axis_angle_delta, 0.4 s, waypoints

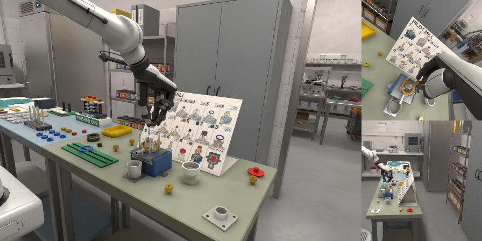R 525 -158 191, 1 -1 -100, 100 -1 1, 12, tips 21 49 176, 34 85 178, 9 79 178, -15 61 79, -31 60 72. Base. Camera 3 -631 371, 80 55 -25, 57 -82 5

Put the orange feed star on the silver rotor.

position: -0.3 1.1 -1.6; rotation: 0.35 0.29 0.89 1.2; gripper: 0.0; thumb: 0.1 0.8 -0.3; index: -0.2 -0.6 -0.2; middle: 0.0 -0.2 -0.1; ring: 0.0 0.0 0.0; little: 0.1 0.0 0.0
base: 0.0 0.0 0.0
